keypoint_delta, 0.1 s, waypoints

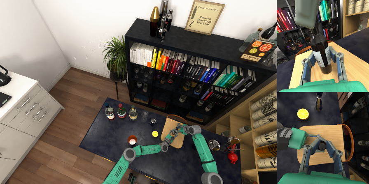R 378 1215 379, -40 87 31, 61 0 79, 20. L 390 1299 383, 68 9 73, 73 0 -68, 29. Base. Camera 1370, 1 84 55, 100 -2 0

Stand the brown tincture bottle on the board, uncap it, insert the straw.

R499490498514500519490500488 L500500500479500519521500480 B500500500
